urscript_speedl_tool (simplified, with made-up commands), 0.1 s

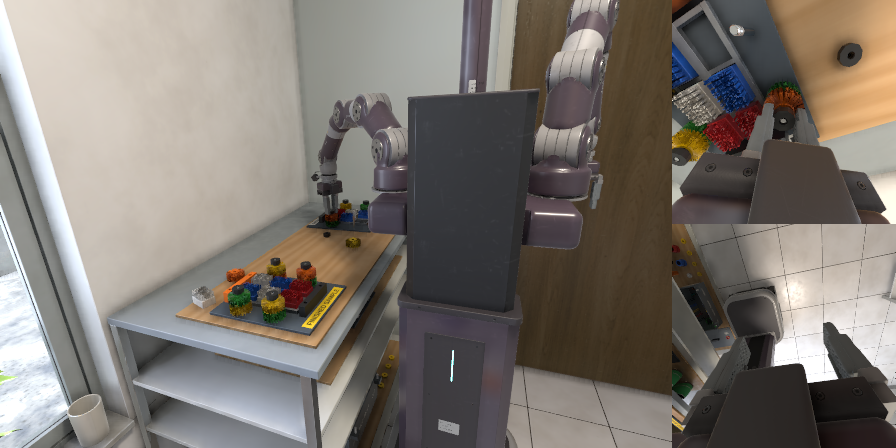R 675 303 1003, 0 100 0, 93 0 -38, 94. L -41 407 1421, 1 100 0, -83 1 -55, 27. Base. Camera 494, -2 31 95, 100 5 0

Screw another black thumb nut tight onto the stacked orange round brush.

right: speedl(in_tool([0.000, 0.000, 0.000, 0.00, 0.00, 0.00]), a=5)
right: rq_move(0)
left: speedl(in_tool([0.000, 0.000, 0.000, 0.00, 0.00, 0.03]), a=5)
left: rq_move(255)
set_base([0.000, 0.000, 0.00])
